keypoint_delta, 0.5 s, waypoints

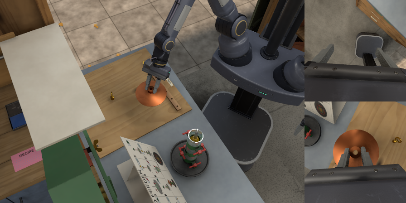R -4 1120 755, -24 87 -44, -87 0 49, 28. L 576 1004 456, 0 100 0, -85 0 53, 110. Base. Camera 1306, 0 85 52, 100 0 0

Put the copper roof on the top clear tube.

R553371387536499506581500460 L500500500 B500500500
